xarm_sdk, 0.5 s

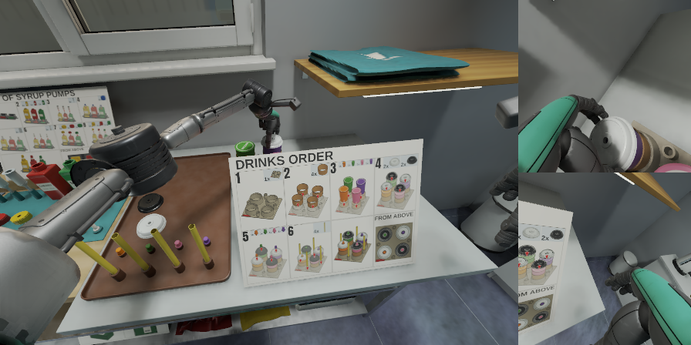R 426 -284 235, 0 0 -100, 89 -46 0, 96, tips 15 -12 123, 21 106 124, 4 106 125, -13 107 122, -28 104 102. L 750 155 132, 0 2 -100, -100 5 0, 72, tips 15 -3 124, 24 -91 125, 6 -90 125, -10 -42 59, -22 -41 53. Base. Camera 152 24 483, 73 23 -64, 27 -96 -4
right.set_servo_cartesian([426.1, -284.4, 234.8, 180.0, 0.1, 62.9])
right.set_gripper_position(850)
right.move_thumb(15.0, -12.0, 123.1)
right.move_index(21.1, 105.6, 124.2)
right.move_middle(4.0, 106.3, 125.3)
right.move_ring(-12.5, 106.7, 121.6)
right.move_little(-28.1, 104.4, 102.2)
left.set_servo_cartesian([750.2, 154.8, 132.0, -179.8, 1.0, -92.9])
left.set_gripper_position(638)
left.move_thumb(14.9, -3.2, 124.3)
left.move_index(23.9, -90.6, 125.4)
left.move_middle(6.0, -90.1, 125.4)
left.move_ring(-9.7, -41.5, 58.7)
left.move_little(-21.7, -40.8, 53.5)
base.move(0.0, 0.0, 0.0)

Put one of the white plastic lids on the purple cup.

right.set_servo_cartesian([426.0, -284.2, 234.9, 180.0, 0.1, 62.9])
left.set_servo_cartesian([750.4, 154.8, 122.8, -179.8, 1.4, -92.9])
left.set_gripper_position(498)
left.move_thumb(15.8, -8.5, 124.1)
left.move_index(22.9, -87.5, 125.4)
left.move_middle(6.0, -86.0, 124.8)
left.move_ring(-9.7, -41.6, 58.5)
left.move_little(-21.3, -40.0, 54.2)
base.move(0.1, -0.1, 0.0)
